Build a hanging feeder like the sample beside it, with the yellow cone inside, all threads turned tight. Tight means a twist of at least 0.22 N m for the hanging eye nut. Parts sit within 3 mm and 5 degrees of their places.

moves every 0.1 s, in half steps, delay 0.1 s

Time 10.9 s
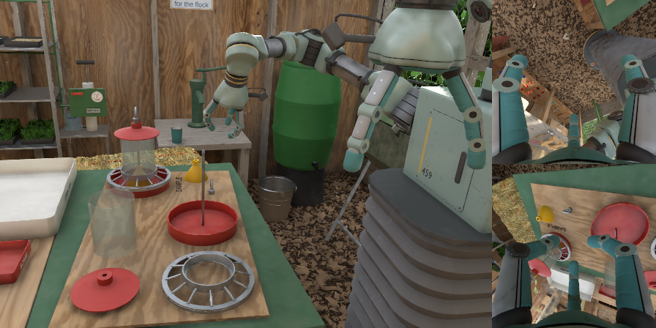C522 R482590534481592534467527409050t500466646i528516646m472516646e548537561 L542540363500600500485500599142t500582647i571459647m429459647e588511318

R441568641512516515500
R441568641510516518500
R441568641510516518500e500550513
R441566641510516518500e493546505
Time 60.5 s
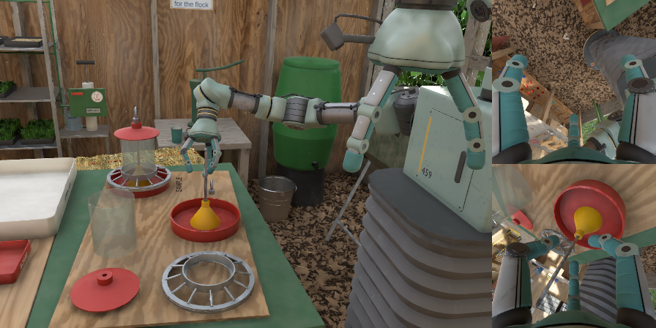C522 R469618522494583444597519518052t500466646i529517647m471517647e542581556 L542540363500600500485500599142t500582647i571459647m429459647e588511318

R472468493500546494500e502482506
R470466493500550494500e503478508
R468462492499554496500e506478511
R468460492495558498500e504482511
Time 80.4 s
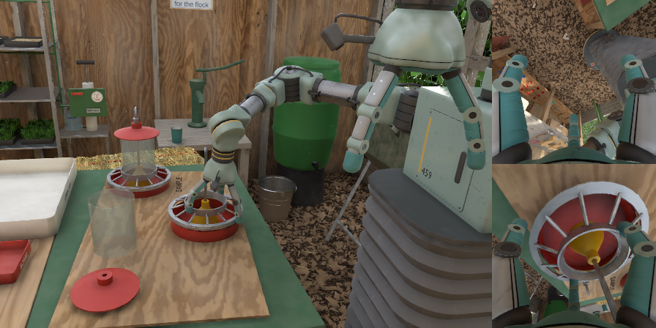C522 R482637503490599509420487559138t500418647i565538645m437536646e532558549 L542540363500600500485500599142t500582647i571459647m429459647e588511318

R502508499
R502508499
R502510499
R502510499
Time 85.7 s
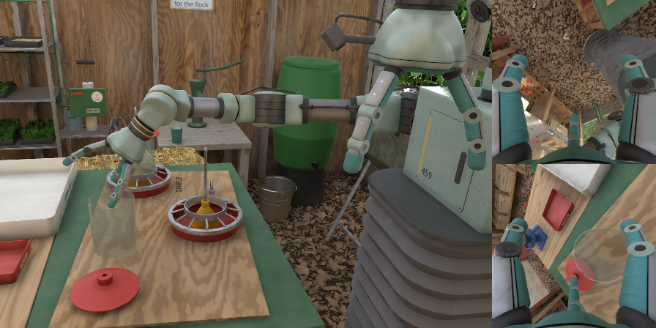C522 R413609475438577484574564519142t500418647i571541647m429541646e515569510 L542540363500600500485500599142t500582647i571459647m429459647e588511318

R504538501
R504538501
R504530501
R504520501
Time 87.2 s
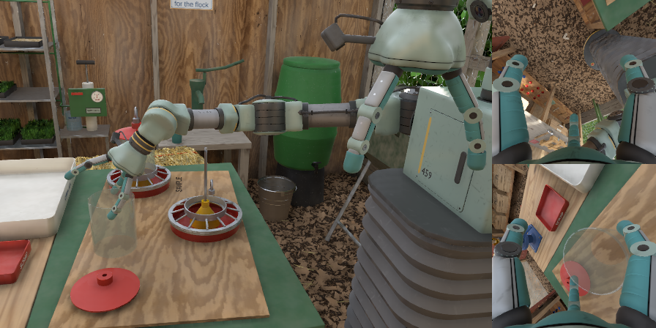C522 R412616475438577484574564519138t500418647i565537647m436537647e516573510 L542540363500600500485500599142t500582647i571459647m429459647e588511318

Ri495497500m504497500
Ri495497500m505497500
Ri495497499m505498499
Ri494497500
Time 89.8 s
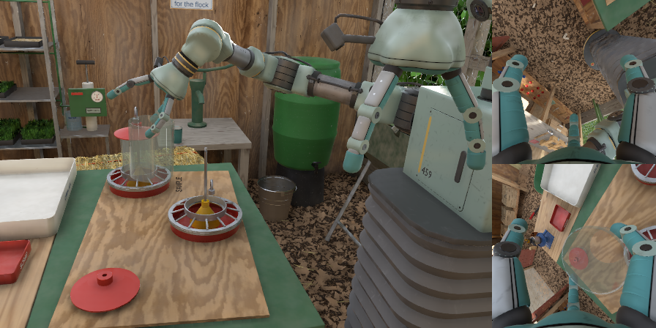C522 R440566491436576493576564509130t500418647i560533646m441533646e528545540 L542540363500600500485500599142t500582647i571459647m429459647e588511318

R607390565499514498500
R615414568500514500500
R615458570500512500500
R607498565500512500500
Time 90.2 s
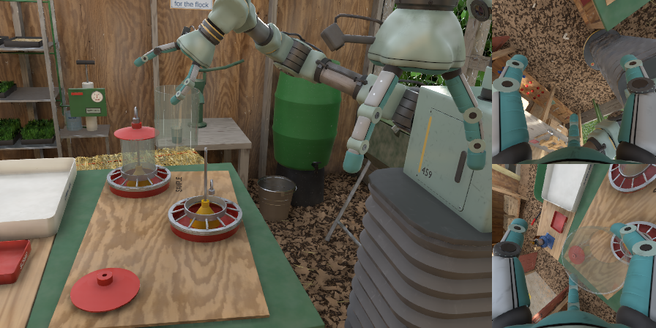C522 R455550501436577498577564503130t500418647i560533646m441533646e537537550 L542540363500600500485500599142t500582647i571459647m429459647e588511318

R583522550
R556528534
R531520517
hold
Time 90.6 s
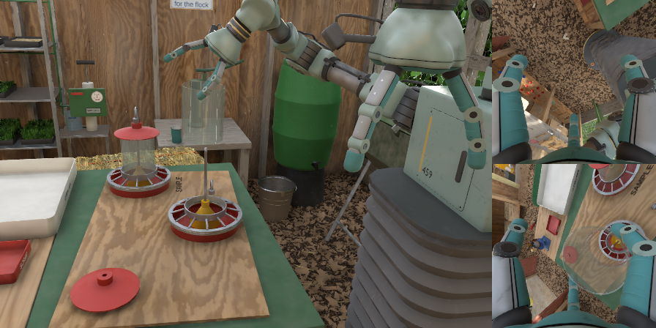C522 R468553509435576500576565500130t500418647i560533646m441533646e544540558 L542540363500600500485500599142t500582647i571459647m429459647e587511318

hold
R504498499
hold
hold
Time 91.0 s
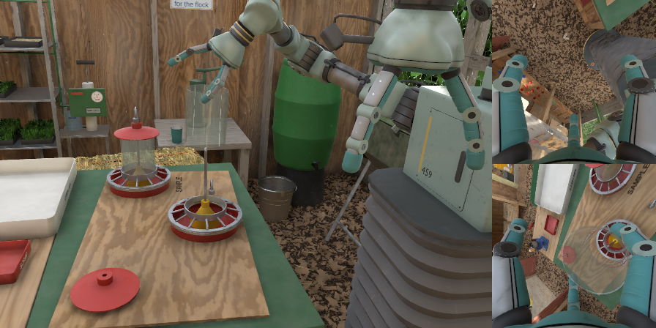C522 R468554509436577501577564500130t500418647i560533646m441533646e544540559 L542540363500600500485500599142t500582647i571459647m429459647e587511318

R504496501500502500500
hold
R502504499501502497500
R499516496501500496500
R497544497500500494500
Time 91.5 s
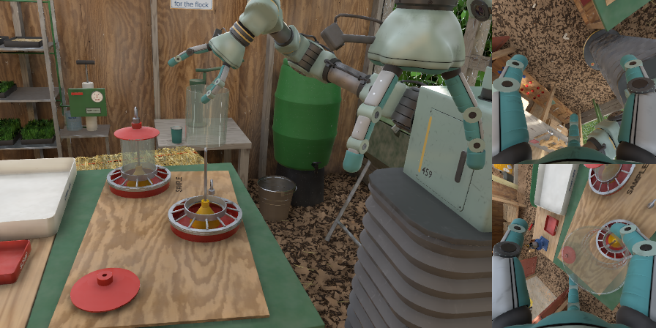C522 R468554509436577501577564499130t500418647i560533646m441533646e544540558 L542540363500600500485500599142t500582647i571459647m429459647e587511318

R497576497
R499608498499500496500
R500626500
R503636501499500498500
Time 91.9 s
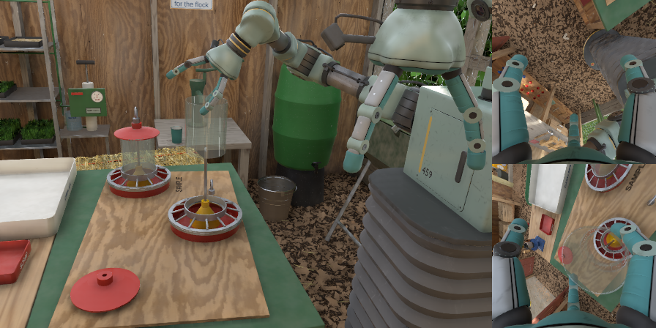C522 R467566509438579501579562499130t500418647i560533646m441533646e544547560 L542540363500600500485500599142t500582647i571459647m429459647e587511318

R504640501
R504636499
R506626498
R504604499
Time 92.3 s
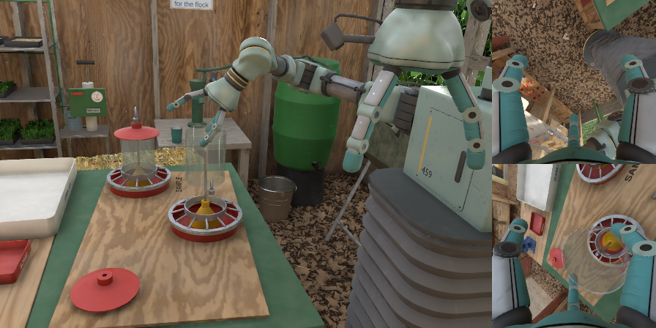C522 R467587509439579501579561499130t500418647i560533646m441533646e545558563 L542540363500600500485500599142t500582647i571459647m429459647e588511318

R504578499
R504548499
R504524499
hold
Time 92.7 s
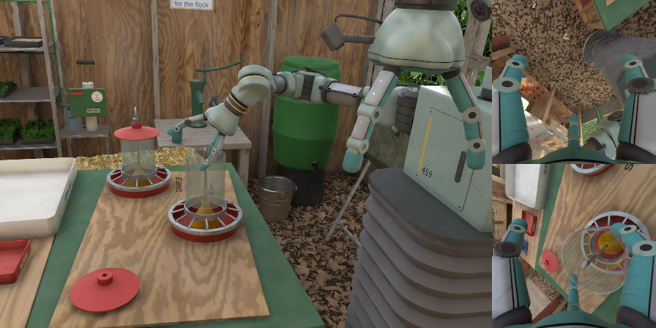C522 R467600509439579501579561499130t500418647i560533646m441533646e546563564 L542540363500600500485500599142t500582647i571459647m429459647e588511318

hold
hold
hold
hold
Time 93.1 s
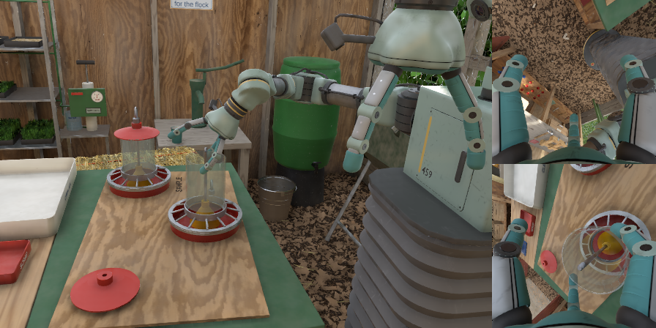C522 R468601509439579501579561499130t500418647i560533646m441533646e546563564 L542540363500600500485500599142t500582647i571459647m429459647e588511318

hold
R501496497
hold
hold
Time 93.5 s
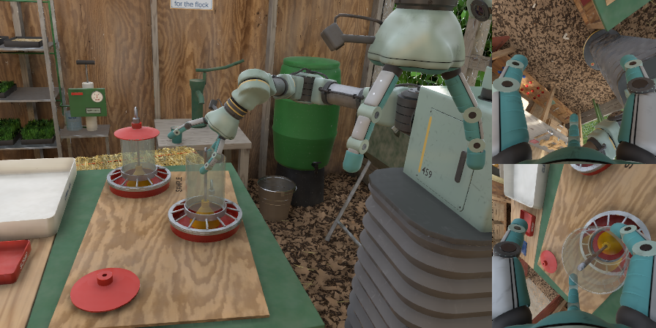C522 R467601509439579501579561499130t500418647i560533646m441533646e546563563 L542540363500600500485500599142t500582647i571459647m429459647e587511318

hold
R502496499
hold
hold
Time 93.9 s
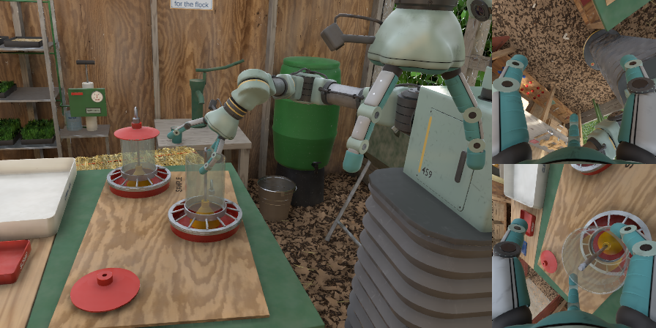C522 R467601508439579501579561499130t500418647i560533646m441533646e546563563 L542540363500600500485500599142t500582647i571459647m429459647e587511318

R504498499
R506502500
R506506500
R505510502
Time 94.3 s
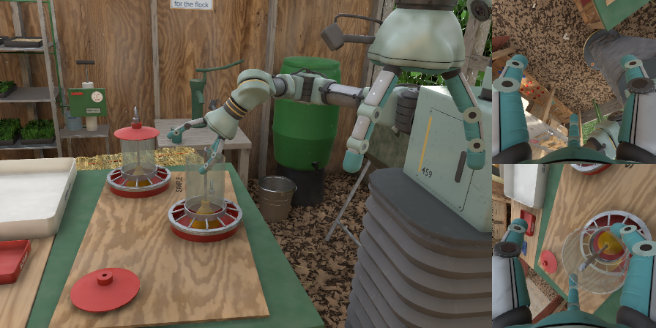C522 R467601508439579501579561499130t500418647i560533646m441533646e546564564 L542540363500600500485500599142t500582647i571459647m429459647e587511318

R504510501
R503512501
R502512499
R502512499
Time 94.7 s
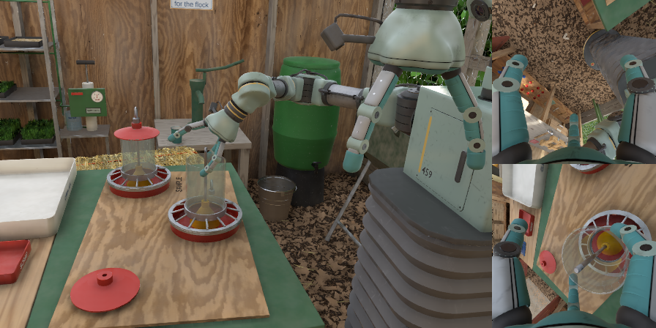C522 R468603509439579501579561499130t500418647i560533646m441533646e547565564 L542540363500600500485500599142t500582647i571459647m429459647e587511318

R502512499
R504512499
R504510499
hold
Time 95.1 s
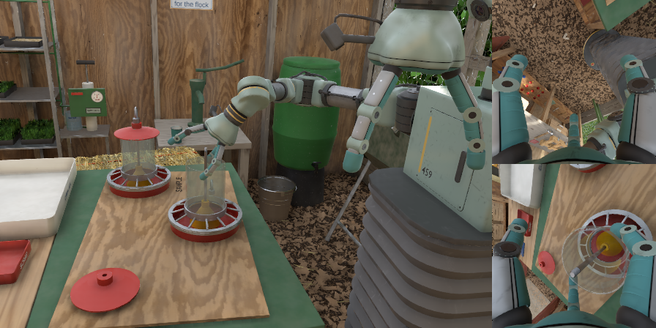C522 R468606509439579501579561499130t500418647i560533646m441533646e547566564 L542540363500600500485500599142t500582647i571459647m429459647e587511318

hold
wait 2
Ri498500500m502501500
R502496499i500501500m500501500
R502484499i501501500m499501500
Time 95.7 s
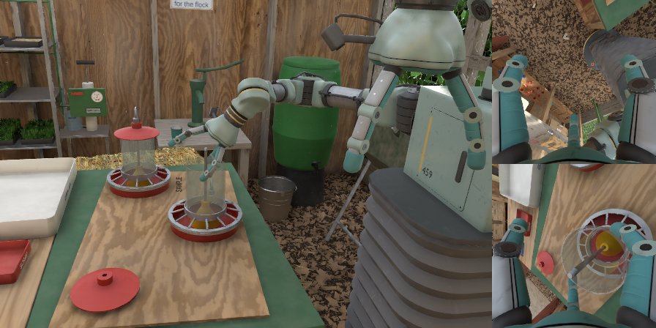C522 R468606509439579501579561499130t500418647i561532646m440532646e547566564 L542540363500600500485500599142t500582647i571459647m429459647e587511318

R502468499i502502500m498502500
R502442499i503502500m497502500
R502420499i508506500m492506500
R502404499i509507501m490507501
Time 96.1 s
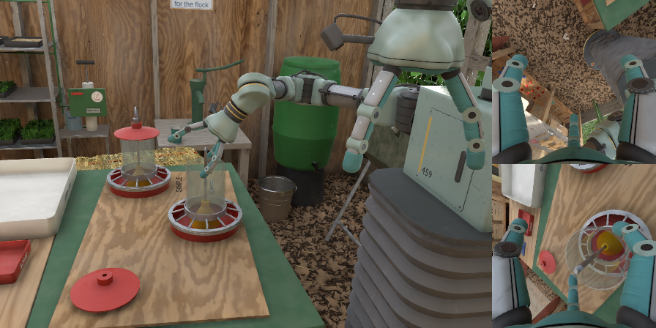C522 R468600509439579501579561499138t500418647i565535646m435535646e546563564 L542540363500600500485500599142t500582647i571459647m429459647e587511318

R502402499m493506501
R502412499
R502428499i499500500m501501500
R502452499i499500500
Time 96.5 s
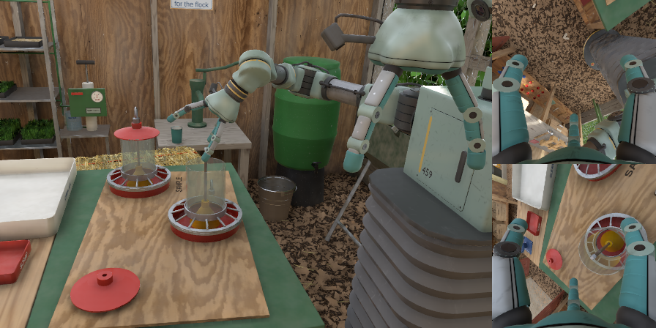C522 R467587509439579501579561499142t500418647i572541647m428541647e545557562 L542540363500600500485500599142t500582647i571459647m429459647e587511318

hold
hold
hold
hold
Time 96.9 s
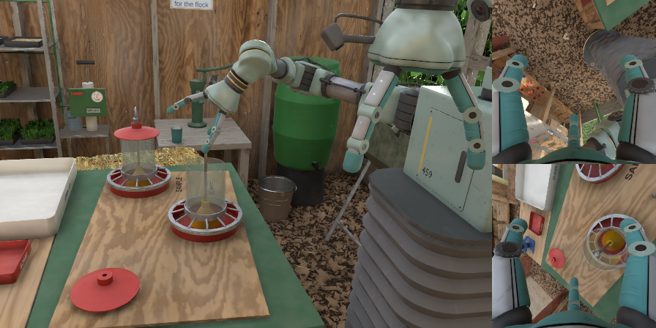C522 R467584509439579501579561499142t500418647i571541647m429541646e545556562 L542540363500600500485500599142t500582647i571459647m429459647e587511318

R495498485501498502500t500505500i496498500m504498500
R486498467501496502500t500512500i489494500m511494500
R468500431499494503500t500511500m511494500
R451504401499492503500t500509500i490495500m510494500
R436516376499488504500t500506500i490495500m510494500
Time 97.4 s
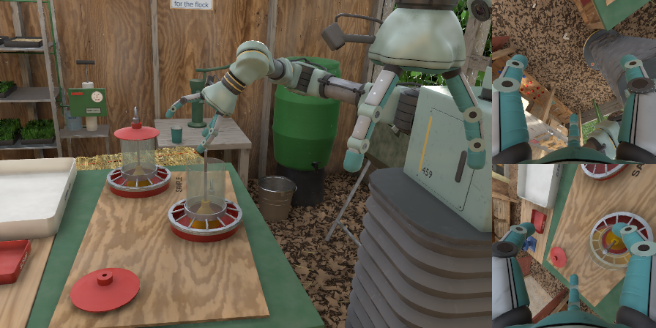C522 R463584501438578499578562501122t500430647i560534647m441534647e539556557 L542540363500600500485500599142t500582647i571459647m429459647e587511318

R430530363500488506500t500506500i490494500m510494500
R429546362498486507500t500506500i491494500m510494500
R432560363498486507500t500507500i490494500m510494500
R435572368498486507500t500507500i490494500m510494500
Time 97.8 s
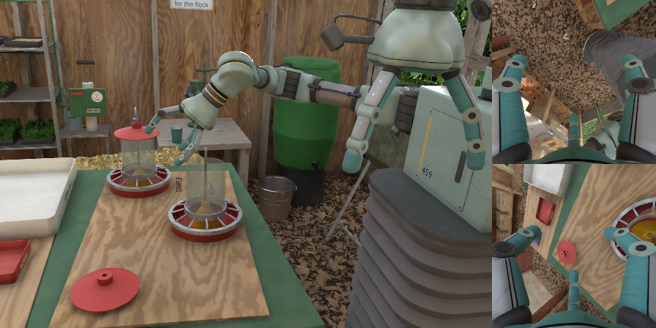C522 R452590481436577495577564506098t500438647i548527647m453527647e527559542 L542540363500600500485500599142t500582647i571459647m429459647e587511318

R436578370498486507500t500508500i490494500m510494500
R436580370499486509500t500509500i490494500m510494500e453540387
R434582370499486509500t500509500i490494500m510494500e456534380
R434582370499488509500t500509500i491495500m505497500
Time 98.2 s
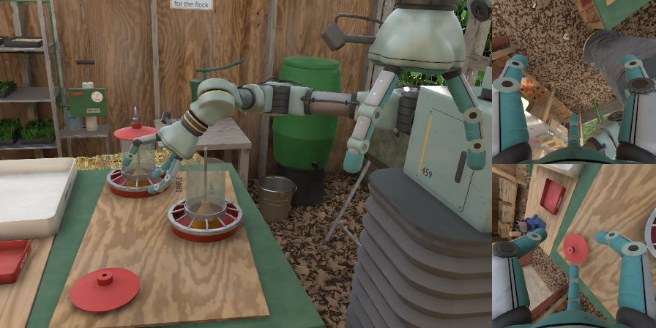C522 R441602461434575490574566511073t500449647i536520647m465520647e519566525 L542540363500600500485500599142t500582647i571459647m429459647e588511318

R435582372499488509500t500511500i495498500m505497500e469536367
R435584374499488509500t500512500i496498500m504498500e477544360
R439586379499488509500t500505499m502499499
R448592399498490507500t500507498i489493497m512493497
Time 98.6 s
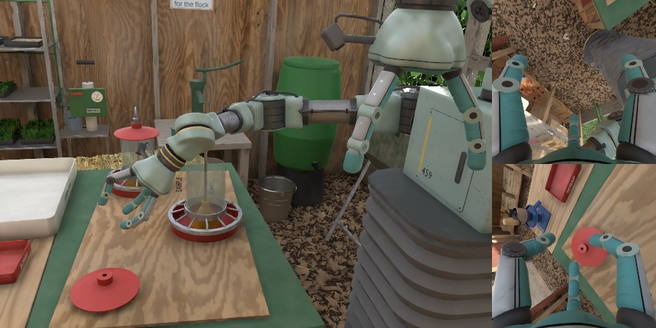C522 R431615441432572485571569515056t500461647i530517647m470517647e515571505 L542540363500600500485500599142t500582647i571459647m429459647e588511318

R463596424499492504500t500505500i499500500m501500500
R479584457t500508498i493496497m507496498e507542423
R491564480t500501500i505503501m496503501e506528451
R499536496499498503500i504502501m496502501
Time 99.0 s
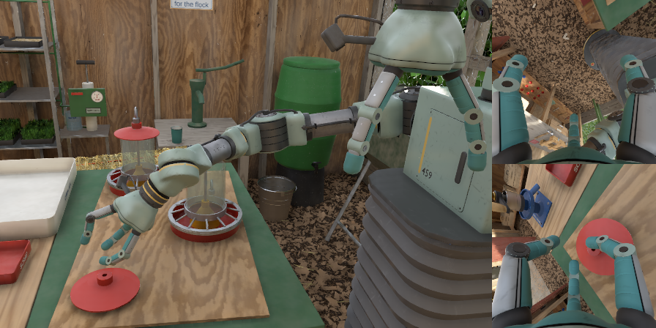C522 R425629431432571483569570518043t500468645i524514645m475514645e515579492 L542540362500600500485500599142t500582647i571459647m429459647e588511318

Rt500498501
R503504503
hold
hold
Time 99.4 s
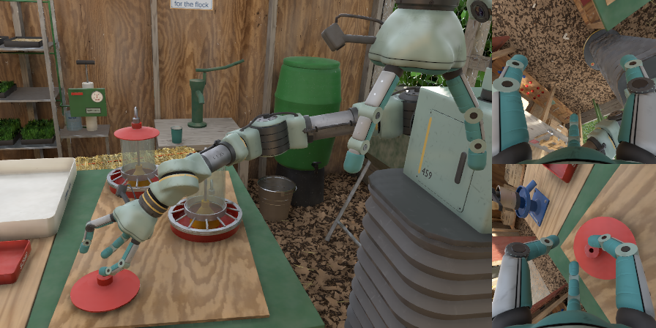C522 R425631431431571482568571518052t500466646i529517647m471517647e516580491 L542540363500600500485500599142t500582647i571459647m429459647e588511318

hold
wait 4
R503496508
hold
hold
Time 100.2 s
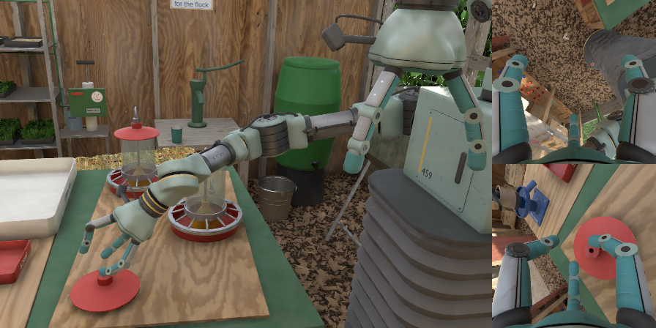C522 R425631431431571482568571518052t500466646i529517647m471517647e516580491 L542540362500600500485500599142t500582647i571459647m429459647e588511318

hold
hold
R505504502
R505514502500502500500
R503528503
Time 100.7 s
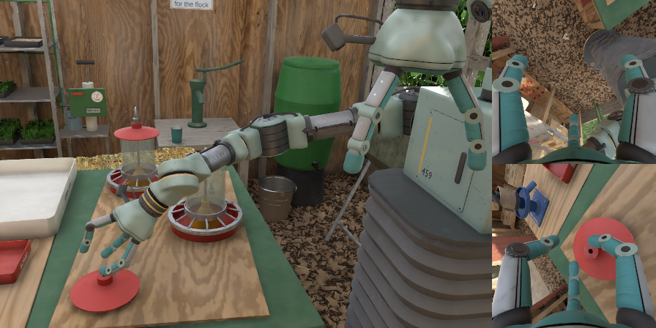C522 R425632431431571482568571518052t500466646i529517647m471517647e516580492 L542540362500600500485500599142t500582647i571459647m429459647e588511318

R503538501
R503542501
R503540503
R505530502
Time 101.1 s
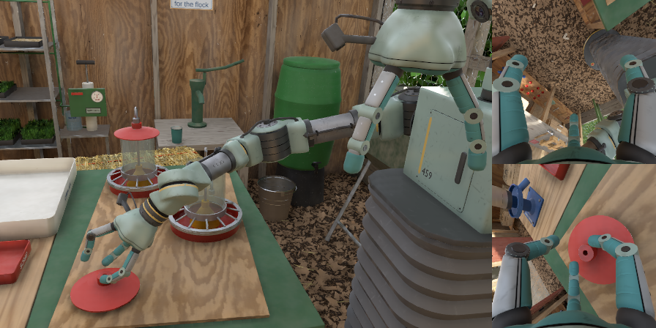C522 R425638431431571483569571517052t500466646i529517647m471517647e516584490 L542540362500600500485500599142t500582647i571459647m429459647e588511318

R505522502
hold
hold
R503498503
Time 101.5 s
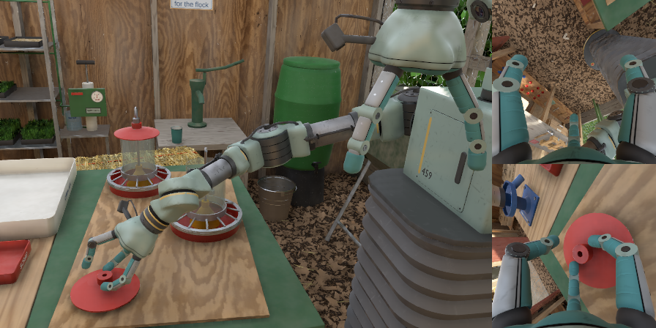C522 R425641431431571483569571517052t500466646i529517647m471517647e517586489 L542540362500600500485500599142t500582647i571459647m429459647e588511318

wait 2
Ri490495500m509495500
hold
Ri491495500m510494500
Ri495497500
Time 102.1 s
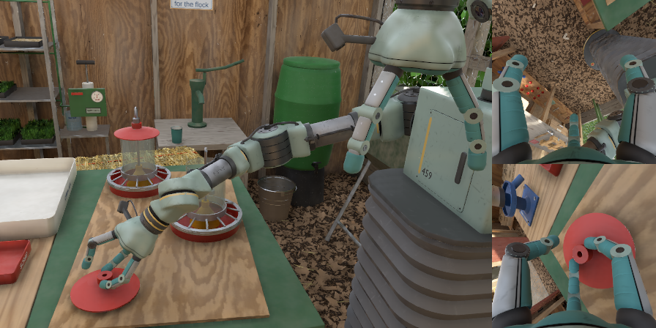C522 R425641431431571483569571517041t500466646i522513647m477513647e517586489 L542540362500600500485500599142t500582647i571459647m429459647e588511318

Ri492495498m509495499
Ri489494497m512495497
Ri486493495m515495495
Ri484495494m517497493
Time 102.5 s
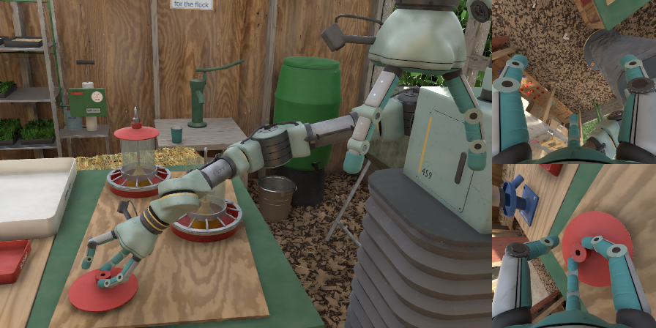C522 R425641431431571483569571517037t500466646i521509648m479509648e517586489 L542540362500600500485500599142t500582647i571459647m429459647e588511318

Ri482497493m518499493
Ri481500493m519501493
hold
hold
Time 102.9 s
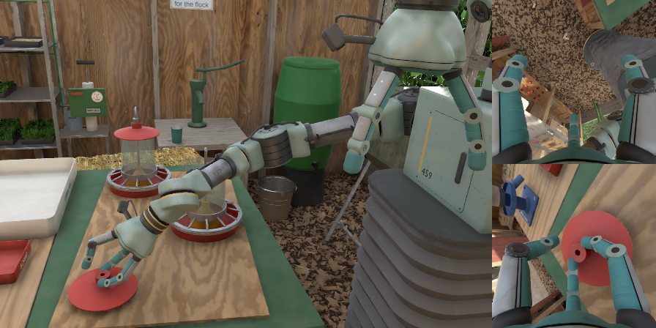C522 R425641431431571483569571517037t500466646i520510648m479510648e517586489 L542540362500600500485500599142t500582647i571459647m429459647e588511318

R503478503
R506456506
R514420521500502500500
R527390541500504500500
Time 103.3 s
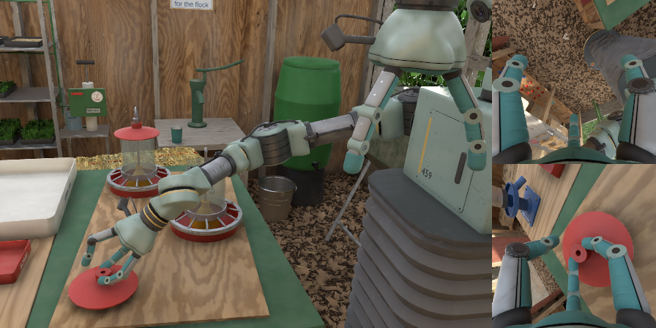C522 R425637432431571483569571517038t500466646i520511648m479511648e516583491 L542540362500600500485500599142t500582647i571459647m429459647e588511318

R543372570500506500500
R557366590500508500500
R566370606499510498500
R571374615499512498500
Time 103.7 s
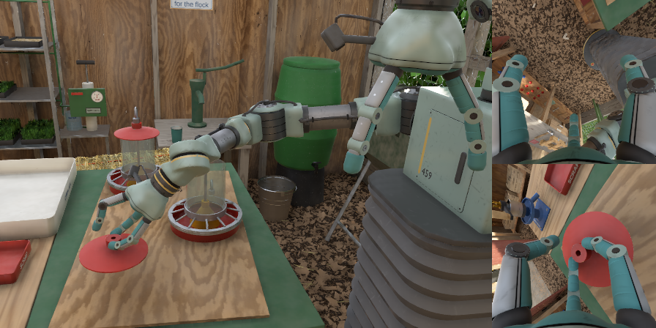C522 R432618443430570485569571515038t500466646i520511648m479511648e515571509 L542540363500600500485500599142t500582647i571459647m429459647e588511318

R575378618499512498500
R575378618501512497500
R575378618501512497500
R575378618501512497500
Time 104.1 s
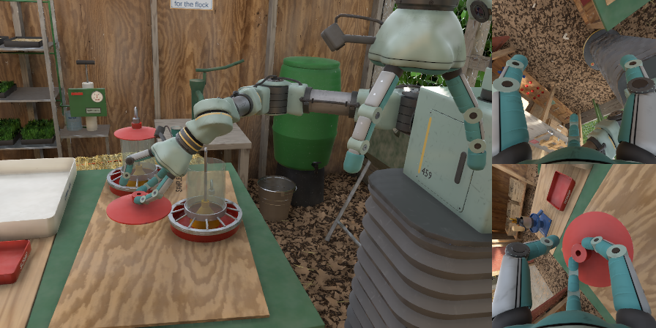C522 R443600460430571490570571510038t500466646i520511648m479511648e520559527 L542540363500600500485500599142t500582647i571459647m429459647e588511318

R575378618500512500500
R575378618500512500500
R576386622500512500500e570436599
R580400629500512500500
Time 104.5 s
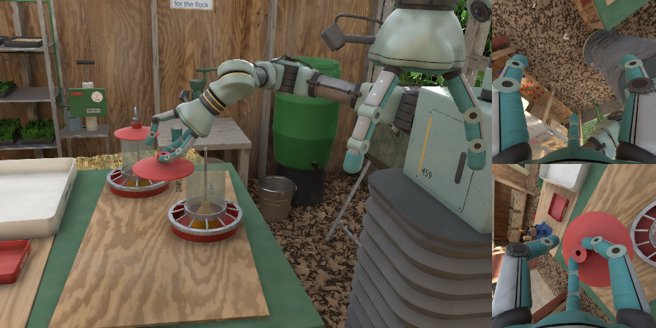C522 R454582478429571494570571506038t500466646i520511648m479511648e529549543 L542540363500600500485500599142t500582647i571459647m429459647e588511318

R586434638500512500500
R589470641500512500500
R584510632500512500500
R571536615500510500500
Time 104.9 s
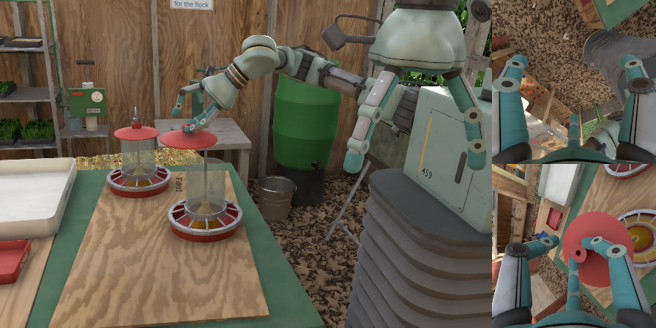C522 R467575499429570498570571501038t500466646i520511648m479511648e544546560 L542540363500600500485500599142t500582647i571459647m429459647e588511318

R551548580
R530546545
R514532516
hold
